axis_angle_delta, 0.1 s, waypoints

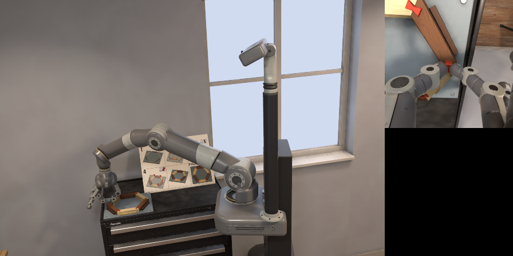R 768 -245 53, 5 -7 -100, 95 31 3, 2, tips 0 -14 176, 30 101 174, 0 11 178, -30 99 175. Base. Camera 15 1476 1007, 15 -94 -30, -99 -13 -7

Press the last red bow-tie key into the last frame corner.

position: 0.0 0.0 0.6; rotation: 0.22 -0.05 -0.97 0.9; gripper: 1.1; thumb: 0.0 -0.5 0.0; index: 0.0 -0.2 0.1; middle: 0.0 0.5 0.0; ring: 0.0 -0.4 0.2
